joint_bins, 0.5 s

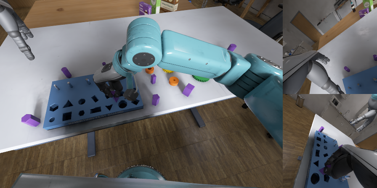R joints 86 8 -73 110 64 -76 22, 400 110 93, 1 -2 -100, 26 96 -2, 4, tips 15 35 124, 21 53 125, 3 55 125. L joints 118 69 -78 126 72 -106 83, 475 342 221, 0 0 -100, -83 -55 0, 96, tips 15 12 123, 21 -106 124, 4 -106 125. Torso joints 206. Camera 182 4 427, 55 3 -83, 5 -100 0

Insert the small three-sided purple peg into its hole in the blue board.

124 117 121 123 124 134 122 0 128 128 128 128 128 128 128 130 129 128 128 128 128 128 128 128 255 128 128 128 128 128 128 128 128 128 128
